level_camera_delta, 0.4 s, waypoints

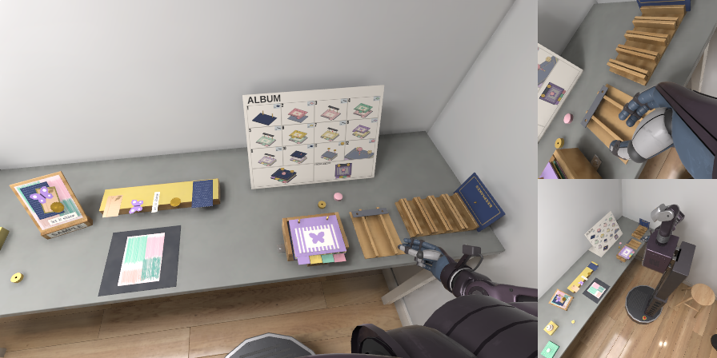R 341 636 255, -73 41 55, 67 57 48, 27, tips 12 20 105, 20 59 105, 5 59 105, -8 34 55, -18 33 50. Base. Camera 1575, 0 81 59, 100 0 0

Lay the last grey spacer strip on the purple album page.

R520505535511459468499t500500500i500499500m500500500r500500500l500500500 B500500500
